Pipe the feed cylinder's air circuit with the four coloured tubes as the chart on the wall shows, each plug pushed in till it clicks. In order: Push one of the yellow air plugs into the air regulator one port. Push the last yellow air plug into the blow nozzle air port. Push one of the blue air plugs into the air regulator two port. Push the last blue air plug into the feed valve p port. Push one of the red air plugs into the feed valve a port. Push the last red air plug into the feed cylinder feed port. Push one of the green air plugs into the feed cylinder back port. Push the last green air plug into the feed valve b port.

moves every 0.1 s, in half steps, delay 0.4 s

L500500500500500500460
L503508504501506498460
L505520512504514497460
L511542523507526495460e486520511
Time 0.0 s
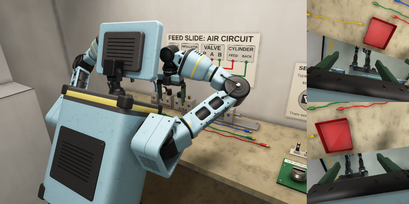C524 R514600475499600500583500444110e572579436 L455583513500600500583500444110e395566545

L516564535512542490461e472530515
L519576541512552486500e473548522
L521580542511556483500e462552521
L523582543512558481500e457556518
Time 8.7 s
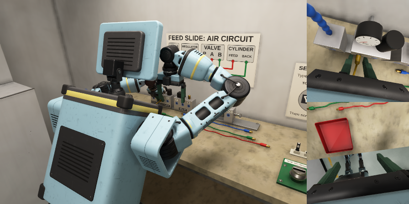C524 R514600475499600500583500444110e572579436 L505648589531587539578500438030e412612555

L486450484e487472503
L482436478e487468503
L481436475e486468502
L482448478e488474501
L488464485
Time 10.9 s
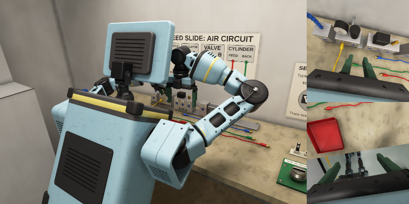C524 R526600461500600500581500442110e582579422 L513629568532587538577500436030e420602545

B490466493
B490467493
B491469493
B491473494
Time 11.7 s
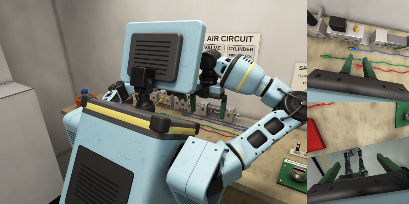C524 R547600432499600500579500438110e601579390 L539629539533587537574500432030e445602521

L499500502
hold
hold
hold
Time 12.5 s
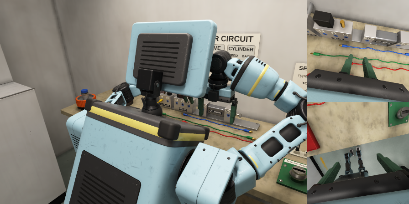C524 R552600424500600500578500437110e607579380 L546629532534587536573500432030e453602513

L470506514500482500500
L443510523500470500500
L418512528500460500500
L406512531500452500500
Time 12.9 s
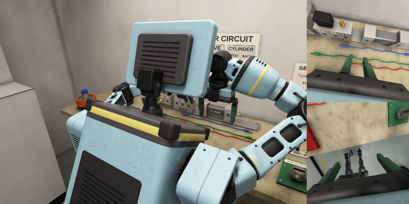C524 R552600424499600500578500437110e607579380 L546629532534587537573500432030e453602513

L401512531500450500500e444502505
L401512531500450500500e443496502
L401512531499450502500
L400512530499450502500
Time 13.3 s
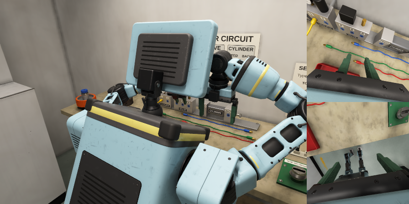C524 R552600424499600500578500437110e607579380 L531631537524587544588500453040e445604514

L400514530499450502500
L402512529502450501500
L401512528502450501500
L401512528499450502500e454500493
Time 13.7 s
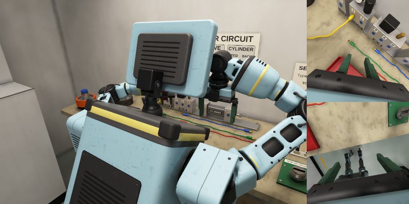C524 R552600424499600500578500437110e607579380 L510634544505587550599500490040e433604514

L401512526499450502500e455494491
L402512524500450500500e452492489
L402514524500450500500e453492487
L401510526500450500500
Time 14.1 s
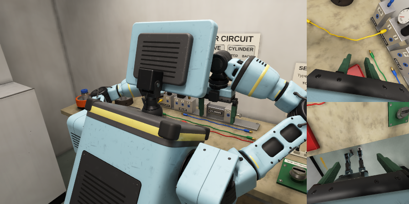C524 R552600424499600500578500437110e607579380 L487637550486587548596500528040e422607514

L404508525500450500500
L403514523499450502500
L403512523501450503500
L403512523502450501500
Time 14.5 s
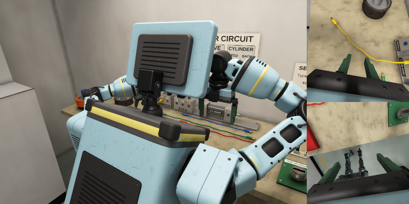C524 R552600424499600500578500437110e607579380 L466639556469587539578500562040e411605511

L405514523500452500500e474498489
L407516524500452500500e481496493
L410518522502452501500e482504491
L427528516502460501500e488510494
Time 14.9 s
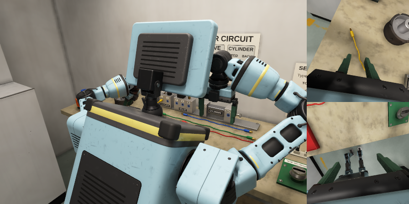C524 R552600424499600500578500437110e607579380 L444642561456587524549500587040e403607508

L444534512500472500500e491508495
L470534505499486502500
L492526503
L502514501
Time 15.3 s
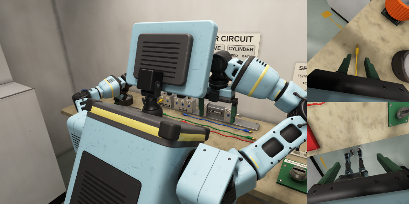C524 R552600424499600500578500437110e607579380 L424646566451587507514500599040e398607506

L500504500500500500500
hold
hold
hold
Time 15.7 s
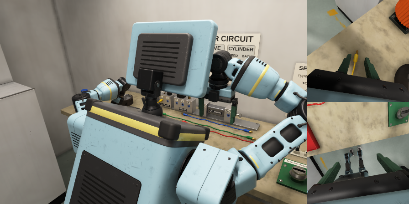C524 R552600424499600500578500437110e607579380 L418653567450587502504500600040e397609506

L501516498
L499530497
L497538496500502500500
L496536495
L497528496
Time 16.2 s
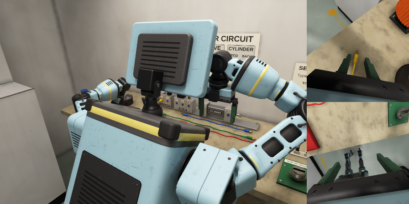C524 R552600424499600500578500437110e607579380 L418653567450587502504500600040e397609506

L499516497501502498460
L500508500
L498506499500500500500
hold
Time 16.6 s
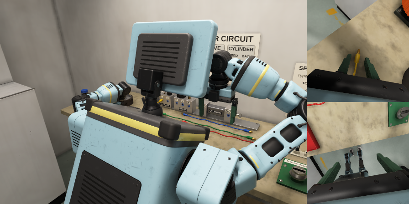C524 R552600424499600500578500437110e607579380 L418660566450587502505500600040e396612505

hold
hold
hold
L501484503500504500500
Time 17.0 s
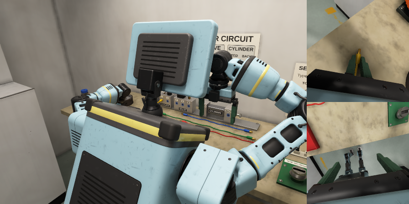C524 R552600423499600500578500437110e607579380 L418662566450587503506499600014e396612505

L504462505500510500500
L521444511500528500500
L540438518500546500500
L556454526500560500500e505482503
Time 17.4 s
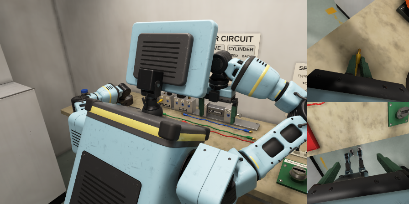C524 R552600424499600500578500437110e607579380 L418662566450587503506500600013e396612505

L565474531500568500500e507486504
L569486533500570500500e507492504
L570488531500570500500
L572486530500570500500
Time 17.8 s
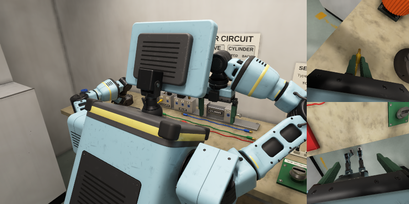C524 R552600424499600500578500437110e607579380 L424650569453587516532499595013e396610505

L573484528498570499500
L573486528498570499500
L573488528501568498500
L572488526501568498500
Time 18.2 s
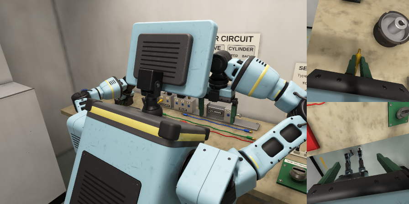C524 R552600424499600500578500437110e607579380 L439646576467586538576500565013e397607506

L573486524500570500500e518492509
L574486522500570500500e522490509
L574486522498570499500
L573490524498570499500
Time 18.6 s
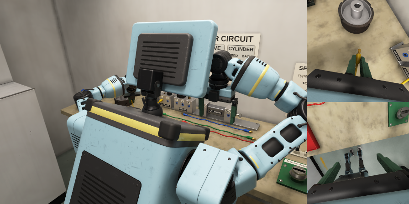C524 R552600424499600500578500437110e607579380 L455643582491587549598500518013e400607507

L571502523500566500500
L560518528501546498500
L544538532501526498500
L529534526
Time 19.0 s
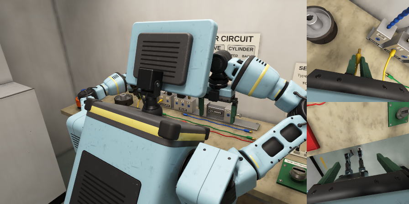C524 R552600424500600500578500437110e607579380 L472640587518587546594500465013e405606509

L516520517502502501500
L506508510
L503502504
hold
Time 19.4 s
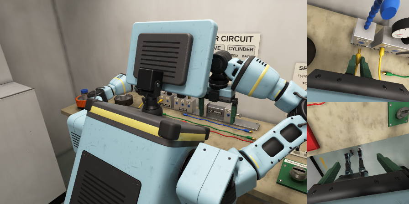C524 R552600424499600500578500437110e607579380 L484645593531587539579499438013e417608513

hold
hold
L500500500
L504498502
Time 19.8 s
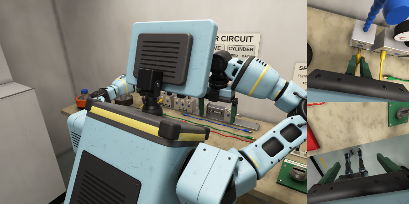C524 R552600424499600500578500437110e607579380 L485647595531586539579500438013e421609513

L504500505
L504502505
L505504507
L507506508
L507506508
L506504510
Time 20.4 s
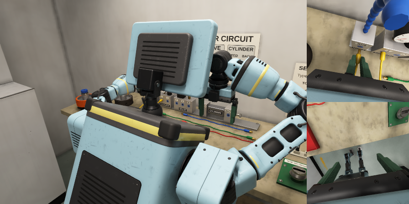C524 R552600424499600500578500437110e607579380 L486647596531587539579500438013e422609514

L510502512
L512502515
L516502522
L518502522
